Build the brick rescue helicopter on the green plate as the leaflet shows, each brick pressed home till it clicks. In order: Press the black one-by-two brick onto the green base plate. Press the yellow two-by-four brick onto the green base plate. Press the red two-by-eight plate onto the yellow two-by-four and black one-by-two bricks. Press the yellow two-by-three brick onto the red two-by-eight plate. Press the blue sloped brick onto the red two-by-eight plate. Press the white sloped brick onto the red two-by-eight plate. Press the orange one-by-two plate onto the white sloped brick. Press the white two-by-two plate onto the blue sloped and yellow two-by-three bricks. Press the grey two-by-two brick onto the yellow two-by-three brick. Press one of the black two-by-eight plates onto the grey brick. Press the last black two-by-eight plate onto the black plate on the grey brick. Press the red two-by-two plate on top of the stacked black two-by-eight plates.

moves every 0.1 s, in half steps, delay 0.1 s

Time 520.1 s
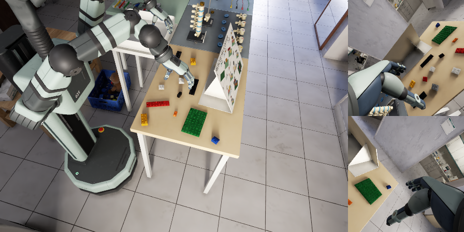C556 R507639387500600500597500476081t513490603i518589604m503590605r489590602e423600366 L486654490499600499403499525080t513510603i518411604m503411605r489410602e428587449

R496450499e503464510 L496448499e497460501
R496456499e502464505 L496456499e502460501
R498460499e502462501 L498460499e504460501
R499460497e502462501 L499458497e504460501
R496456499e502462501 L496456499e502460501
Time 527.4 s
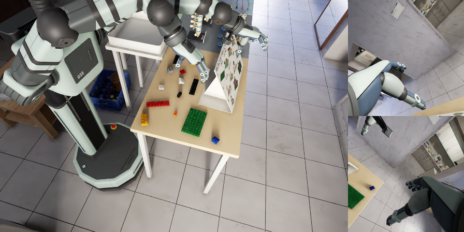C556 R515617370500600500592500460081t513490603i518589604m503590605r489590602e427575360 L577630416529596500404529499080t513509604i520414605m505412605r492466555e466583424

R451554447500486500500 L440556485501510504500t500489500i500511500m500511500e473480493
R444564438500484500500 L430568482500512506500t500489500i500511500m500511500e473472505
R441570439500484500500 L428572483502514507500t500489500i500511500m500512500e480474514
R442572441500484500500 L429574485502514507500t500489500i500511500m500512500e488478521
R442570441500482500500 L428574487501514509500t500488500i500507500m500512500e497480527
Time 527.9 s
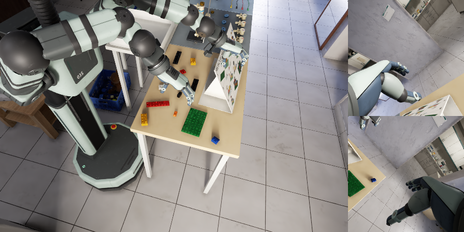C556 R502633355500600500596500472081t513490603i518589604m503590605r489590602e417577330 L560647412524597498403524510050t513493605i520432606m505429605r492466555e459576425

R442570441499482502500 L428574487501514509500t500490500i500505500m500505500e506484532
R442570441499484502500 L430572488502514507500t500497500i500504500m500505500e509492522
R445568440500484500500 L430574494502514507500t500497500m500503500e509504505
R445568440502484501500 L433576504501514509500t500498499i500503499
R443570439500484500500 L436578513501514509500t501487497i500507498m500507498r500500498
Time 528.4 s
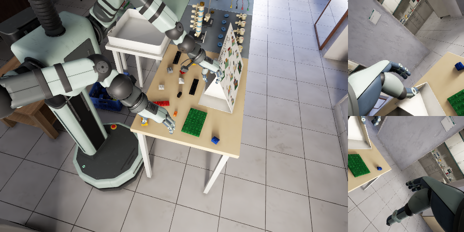C556 R486653339500600500599500488081t513490603i518589604m503590605r489590602e403588308 L541668409517599496404517523032t513484605i520440606m505439605r492466555e460574429

R443570439500482500500 L441580528501514509500t500499500i500499500m500501500r500500501
R444568442499482502500 L447580543504514508500t500495499i500502500m500503499r500499500
R444568442499484502500 L453576554504514508500t499505501i500496501m500497501r500500501
R446568443500484500500 L458572557502514507500
R444570442500484500500 L461574563502514507500
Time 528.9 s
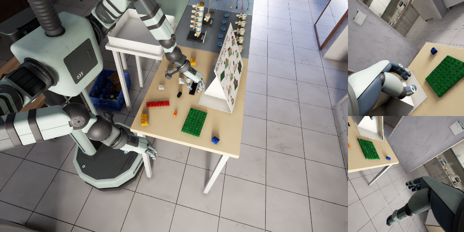C556 R471672322500600500600500504081t513490603i518589604m503590605r489590602e384605294 L526689419509600497407510536024t513479604i520442605m505441605r492466555e470581434

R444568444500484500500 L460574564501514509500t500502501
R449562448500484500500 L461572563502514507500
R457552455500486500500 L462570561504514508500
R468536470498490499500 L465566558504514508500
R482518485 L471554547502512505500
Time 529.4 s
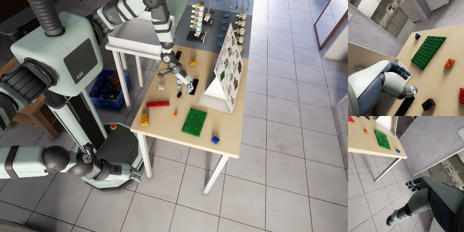C556 R458689308501600501599499517081t513490603i518589604m503590605r489590602e369619291 L515709435502600499412502548029t512482605i520440605m505440605r492466555e485594448

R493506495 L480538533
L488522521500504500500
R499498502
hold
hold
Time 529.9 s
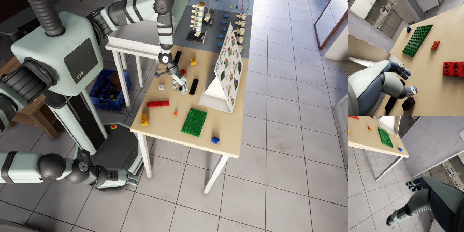C556 R457691307501600500598499518081t513490603i518589604m503590605r489590602e368619291 L511716442501600500414501552029t513482605i520440605m505440605r492466555e489600453

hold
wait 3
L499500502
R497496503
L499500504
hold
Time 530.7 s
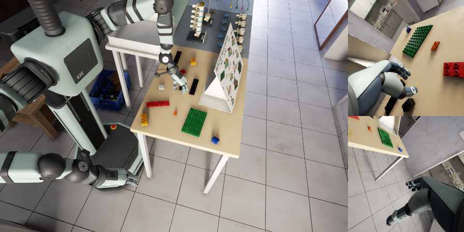C556 R457690307501600500598499518081t513490603i518589604m503590605r489590602e368619291 L512716442501600500415501552029t513482605i520440605m505440605r492466555e489600453

hold
R499498502
L501500509
L504500525500498500500
L507498545
L510498561500498500500
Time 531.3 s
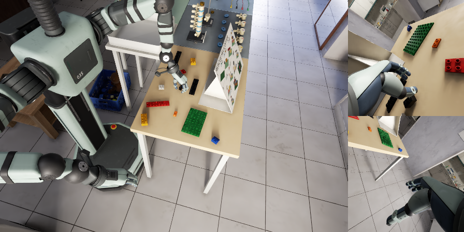C556 R457690307501600500598499518081t513490603i518589604m503590605r489590602e368619291 L513716447501600500414500551029t513482605i520440605m505440605r492466555e490601457

L510500561500496500500
L507500545
L504498525
hold
hold
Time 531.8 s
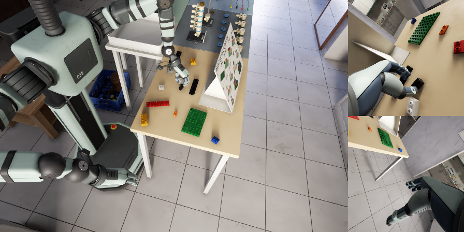C556 R457690307501600500598499518081t513490603i518589604m503590605r489590602e368619291 L515716457501600500413500550029t513482605i520440605m505440605r492466555e490601464

hold
hold
L501508503499500502500
L504518501
L502528501
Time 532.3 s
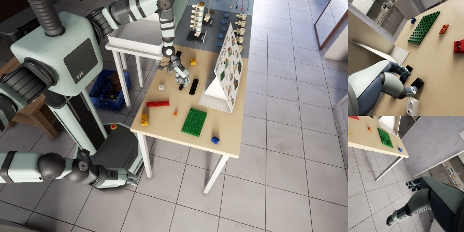C556 R457690307501600500598499518081t513490603i518589604m503590605r489590602e368619291 L515718456500600500413500550029t513482605i520440605m505440605r492466555e491603464

L500532500t500497500i500501500m500502500
L497526501t500494500i500505500m500505500
L497514501
Lt500495500i500505500m500505500
L499500502t500495500i500505500m500505500
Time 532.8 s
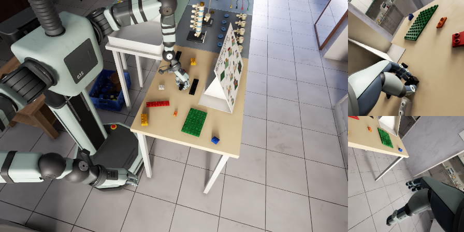C556 R457690307501600500598499518081t513490603i518589604m503590605r489590602e368619291 L515724456500600500413500550019t513476605i520444605m505444605r492466555e492609465

L499500502t500495500i500505500m500505500
Lt500495500i500505500m500505500
Lt500500499m500501500
Lt501492497i500503498m500503498
Lt501484494i499506497m500506496r500500498
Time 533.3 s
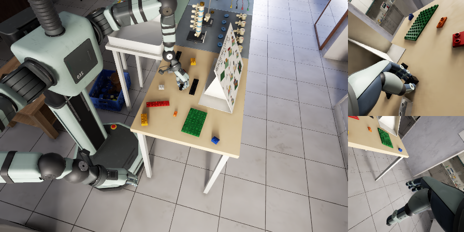C556 R457690307501600500598499518081t513490603i518589604m503590605r489590602e368619291 L515724456500600500413500550013t513474605i520449606m505448605r492466555e492609465

Lt502478492i498508497m500509496
L497496501r500500497
L497486501t502481493e497490490
L499472496500502500500i499510497m499510496r500500498
L504464472500516500500t502483493r500500498
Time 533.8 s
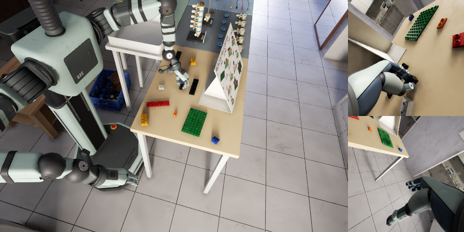C556 R457690307501600500598499518081t513490603i518589604m503590605r489590602e368619291 L515721456500600500413500550010t513471604i519448605m506448605r492466552e492606463

L506462447500530500500
L510474423500542500500t502482493r500500498
L514488407500552500500
L516496402500556500500m499509496r500500498
L515496404500554500500
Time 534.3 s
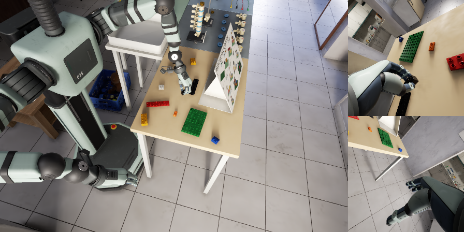C556 R457690307501600500598499518081t513490603i518589604m503590605r489590602e368619291 L519716434500600500441500581010t513472604i520449605m506449605r492466550e490603452

L513496405500554500500
L513496403500554500500r500499499
L515496404498554499500
L513496403498554499500
L513496405500554500500
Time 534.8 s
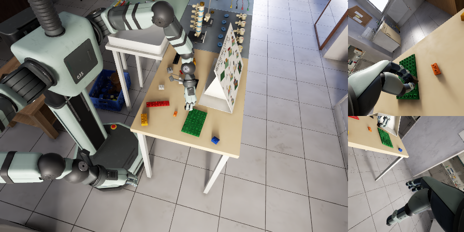C556 R457690307501600500598499518081t513490603i518589604m503590605r489590602e368619291 L523715407500600500489500599010t513472604i520449605m505449605r492465548e489609440

L514498405500554500500r500499499
L513500409498550499500
L512504419498544499500
L509512446500530500500
L505516474500516500500
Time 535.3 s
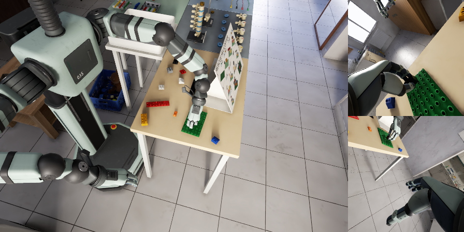C556 R457690306501600500598499518081t513490603i518589604m503590605r489590602e368619291 L526716385500600500531500595010t513472604i520449605m505449605r492464547e491628434

L501510492498506499500
L500502500
hold
hold
hold
L500506506497502501500
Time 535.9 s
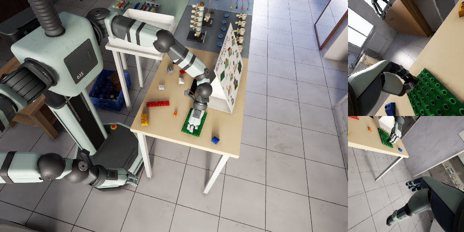C556 R457690307501600500598499518081t513490603i518589604m503590605r489590602e368619291 L527718383500600500534500594010t513472604i520449605m505449605r492464547e491632435

L500510511495502502500
L499512510
L498510506497500501500
hold
L497502503
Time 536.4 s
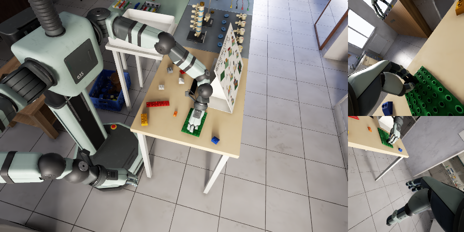C556 R457690307501600500598499518081t513490603i518589604m503590605r489590602e368619291 L527721385498600497534503594010t513472604i520449605m505449605r492464547e491637437

hold
L497498503
hold
hold
hold
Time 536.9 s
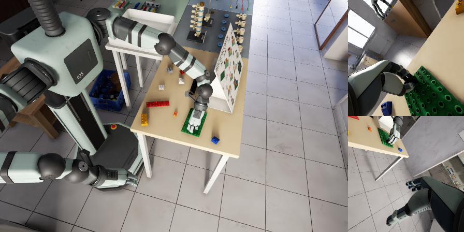C556 R457690307501600500598499518081t513490603i518589604m503590605r489590602e368619291 L527721385498600497534503594010t513472604i520449605m505449605r492464547e491638437

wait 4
L496496505
L496498505
hold
L495502502
L497502503
L497504503
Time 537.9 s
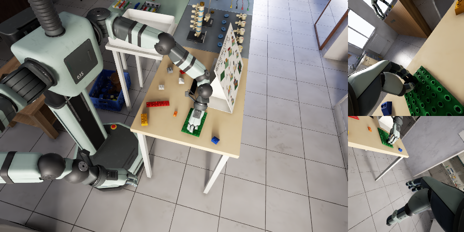C556 R457690307501600500598499518081t513490603i518589604m503590605r489590602e368619291 L527721385498600497534503594010t513472604i520449605m505449605r492464547e491637437

hold
hold
hold
L497496503
L497492503
hold
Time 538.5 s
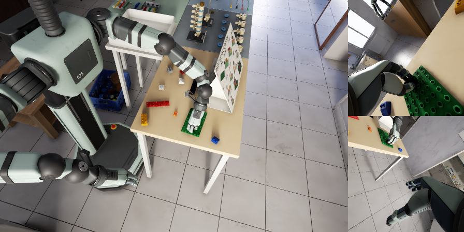C556 R457690307501600500598499518081t513490603i518589604m503590605r489590602e368619291 L527722385498600497534503594010t513472604i520449605m505449605r492464547e491637437

hold
hold
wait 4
L499502504t503475489i498514494m499513493
L499506504t504473488i498515494m499514493r500499500
L497506503t504472487i497516493
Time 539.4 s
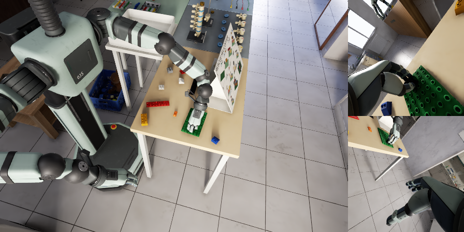C556 R457690307501600500598499518081t513490603i518589604m503590605r489590602e368619291 L527722385498600497534503594010t513472604i520449605m505449605r492464547e491638437

L497506503i497515494m500514493
L497510503
L497510503
L497508503
L497506503
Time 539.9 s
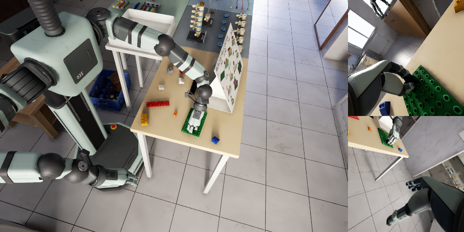C556 R457690307501600500598499518081t513490603i518589604m503590605r489590602e368619291 L527723385499600497534503594009t513472604i520450605m507450604r492463547e491640438

hold
hold
L497502503t501485494i499507497m498507497
L497500503t499500500i500501500m500501500
L497498503t500501500i500499500m500499500
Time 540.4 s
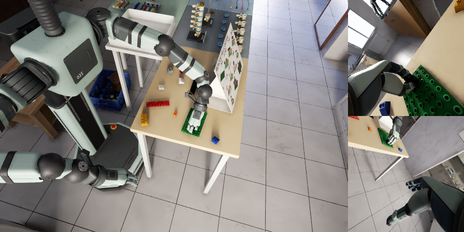C556 R457690307501600500598499518081t513490603i518589604m503590605r489590602e368619291 L527723385498600497534503594011t513473604i520449605m506449605r492463547e491639438

hold
Lt500500499i500499500m500499500
Lt500501500i500499500m500499500
L497486503t500505500i500495500m501495500
L492472504500502500500t500506500i499494500m500494500r500501504
L476460507500510500500t500504500i500496500m499496500
